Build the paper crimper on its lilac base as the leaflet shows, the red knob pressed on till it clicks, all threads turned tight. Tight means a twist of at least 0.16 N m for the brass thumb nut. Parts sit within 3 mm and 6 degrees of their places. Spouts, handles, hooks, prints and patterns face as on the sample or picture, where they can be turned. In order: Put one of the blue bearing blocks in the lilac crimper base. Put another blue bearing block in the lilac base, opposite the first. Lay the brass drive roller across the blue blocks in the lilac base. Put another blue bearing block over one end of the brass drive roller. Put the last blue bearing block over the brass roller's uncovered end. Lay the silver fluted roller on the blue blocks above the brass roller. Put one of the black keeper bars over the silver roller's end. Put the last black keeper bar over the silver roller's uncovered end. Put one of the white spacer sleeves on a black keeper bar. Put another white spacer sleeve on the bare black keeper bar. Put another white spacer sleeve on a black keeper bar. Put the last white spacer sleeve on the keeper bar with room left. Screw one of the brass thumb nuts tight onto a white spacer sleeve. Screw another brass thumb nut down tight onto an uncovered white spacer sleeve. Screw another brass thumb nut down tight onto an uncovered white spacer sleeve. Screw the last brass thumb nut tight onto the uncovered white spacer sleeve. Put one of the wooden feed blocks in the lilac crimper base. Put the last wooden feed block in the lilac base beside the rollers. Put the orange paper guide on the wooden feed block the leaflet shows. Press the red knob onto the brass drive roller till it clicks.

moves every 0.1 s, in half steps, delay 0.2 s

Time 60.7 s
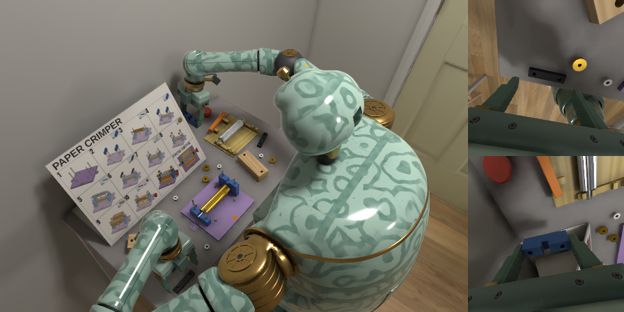C551 R460722475486598485571500430072e539664471 L464738340516598487564500577087e436677277

R538440435500498500500
R547472413
R543496399499496498500
R532506394
R517514389499496498500
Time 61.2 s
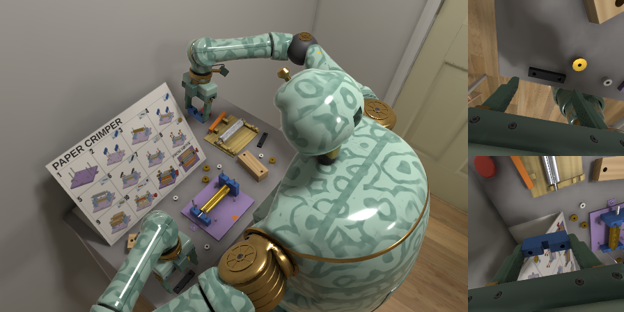C551 R468706460485598486572501430072e547653475 L464738340516598487564500577087e436677277

R507518386497496499500
R503520387498496501500e463496481
R500520389498496501500e457494476
R500518389500496500500
R501514388
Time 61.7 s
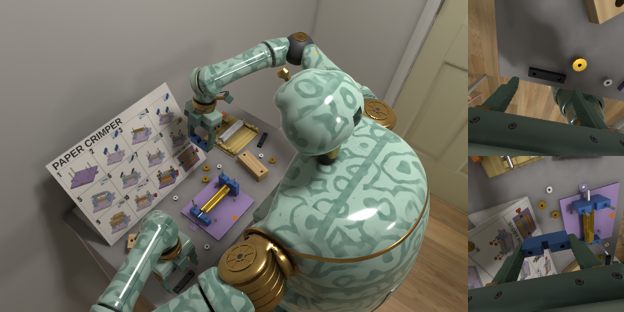C551 R471711429486598485574500433072e542651472 L464738340516598487564500577087e436677277

R501512388500496500500
R501512391
R503512394498496501500
R501510402
R503506423
